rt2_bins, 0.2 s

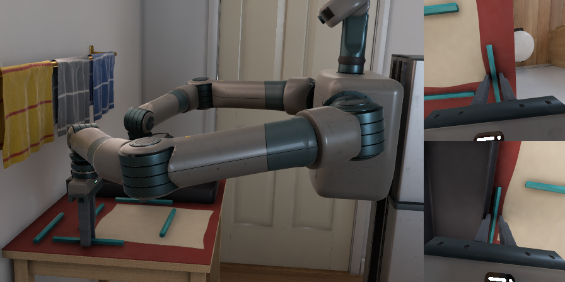R 619 -155 29, 1 -26 -97, -4 96 -26, 23. L 688 145 15, 0 0 -100, -5 100 0, 28. Base. Camera 272 1220 539, 10 -97 -23, -99 -11 3

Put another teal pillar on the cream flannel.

0 128 127 124 128 128 128 209 128 128 128 128 128 128 200 128 128 128
